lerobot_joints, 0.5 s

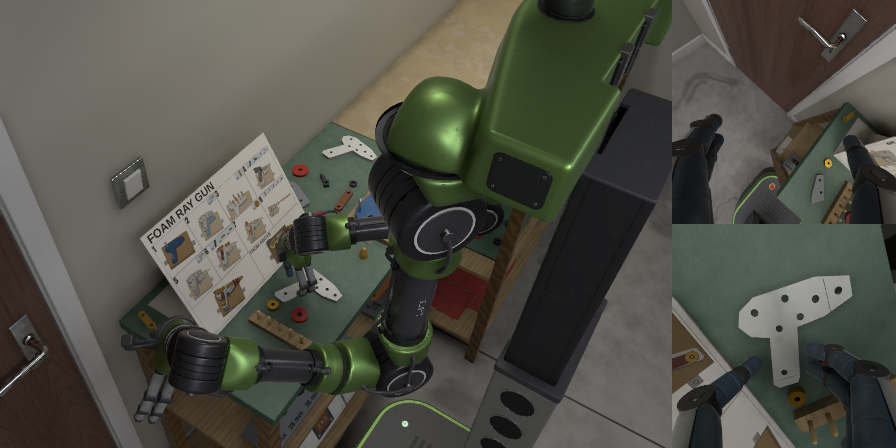R joints -39 3 81 -36 -68 -110, 452 3 41, -2 1 -100, -92 38 2, 46, tips 0 -32 146, 12 31 146, -12 31 147. L joints 52 -6 126 53 -98 86, 421 460 287, 45 21 -87, 61 -78 13, 126, tips 0 75 145, 12 -74 147, -12 -74 147. Torso joints 816. Base. Camera -132 779 1281, 36 -58 -73, -83 -55 3
{"right_j1.pos": -38.8, "right_j2.pos": 3.4, "right_j3.pos": 81.2, "right_j4.pos": -36.3, "right_j5.pos": -68.1, "right_j6.pos": -109.8, "right_grip.pos": 37, "right_thumb_x.pos": 0.0, "right_thumb_y.pos": -32.5, "right_thumb_z.pos": 145.5, "right_index_x.pos": 11.5, "right_index_y.pos": 31.5, "right_index_z.pos": 146.3, "right_middle_x.pos": -11.5, "right_middle_y.pos": 30.7, "right_middle_z.pos": 147.0, "left_j1.pos": 51.6, "left_j2.pos": -5.6, "left_j3.pos": 126.2, "left_j4.pos": 53.0, "left_j5.pos": -97.7, "left_j6.pos": 86.1, "left_grip.pos": 100, "left_thumb_x.pos": 0.0, "left_thumb_y.pos": 75.2, "left_thumb_z.pos": 145.4, "left_index_x.pos": 11.5, "left_index_y.pos": -74.0, "left_index_z.pos": 146.6, "left_middle_x.pos": -11.5, "left_middle_y.pos": -74.1, "left_middle_z.pos": 146.5, "t1.pos": 815.9, "forward.pos": 0.0, "left.pos": 0.0, "turn_left.pos": 0.0}

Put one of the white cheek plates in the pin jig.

{"right_j1.pos": -38.8, "right_j2.pos": 4.2, "right_j3.pos": 76.1, "right_j4.pos": -37.5, "right_j5.pos": -65.0, "right_j6.pos": -106.5, "right_grip.pos": 37, "right_thumb_x.pos": 0.0, "right_thumb_y.pos": -32.7, "right_thumb_z.pos": 145.5, "right_index_x.pos": 11.5, "right_index_y.pos": 31.0, "right_index_z.pos": 146.6, "right_middle_x.pos": -11.5, "right_middle_y.pos": 30.4, "right_middle_z.pos": 146.8, "left_j1.pos": 51.6, "left_j2.pos": -5.6, "left_j3.pos": 126.2, "left_j4.pos": 53.0, "left_j5.pos": -97.7, "left_j6.pos": 86.1, "left_grip.pos": 100, "left_thumb_x.pos": 0.0, "left_thumb_y.pos": 75.2, "left_thumb_z.pos": 145.4, "left_index_x.pos": 11.5, "left_index_y.pos": -74.1, "left_index_z.pos": 146.5, "left_middle_x.pos": -11.5, "left_middle_y.pos": -74.1, "left_middle_z.pos": 146.5, "t1.pos": 815.9, "forward.pos": 0.1, "left.pos": 0.1, "turn_left.pos": 0.0}
